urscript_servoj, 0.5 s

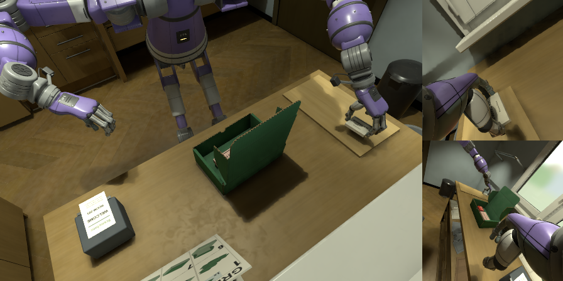R joints 79 103 -58 113 138 -53 -68, 388 -345 198, 9 15 -98, 48 86 17, 42, tips 15 18 124, 21 75 125, 4 75 125, -12 76 121. L joints 120 64 -114 83 60 -40 57, 600 423 62, 0 0 -100, -95 -30 0, 64, tips 15 -4 125, 23 -83 125, 7 -83 125, -10 -40 60. Torso joints 380. Base. Camera 954 -159 722, -59 14 -79, 33 94 -9
servoj([1.3811, 1.7961, -1.0139, 1.9693, 2.4138, -0.9255, -1.1852]) # right
rq_move(144) # right
set_thumb([0.015, 0.018, 0.124]) # right
set_index([0.021, 0.075, 0.125]) # right
set_middle([0.004, 0.075, 0.125]) # right
set_ring([-0.012, 0.076, 0.121]) # right
servoj([2.0989, 1.1199, -1.9883, 1.4523, 1.0390, -0.6954, 0.9919]) # left
rq_move(84) # left
set_thumb([0.015, -0.004, 0.125]) # left
set_index([0.023, -0.083, 0.125]) # left
set_middle([0.007, -0.083, 0.125]) # left
set_ring([-0.010, -0.040, 0.060]) # left
set_torso([0.380])
set_base([0.000, 0.000, 0.0000])

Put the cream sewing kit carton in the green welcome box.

servoj([1.3841, 1.7987, -1.0090, 1.9706, 2.4148, -0.9292, -1.1817]) # right
rq_move(143) # right
set_ring([-0.013, 0.076, 0.121]) # right
servoj([2.2538, 1.2264, -2.0015, 1.8427, 0.9272, -0.9489, 1.1865]) # left
rq_move(124) # left
set_thumb([0.016, -0.023, 0.124]) # left
set_index([0.022, -0.073, 0.125]) # left
set_middle([0.006, -0.075, 0.123]) # left
set_ring([-0.010, -0.042, 0.056]) # left
set_torso([0.378])
set_base([0.000, 0.000, 0.0001])
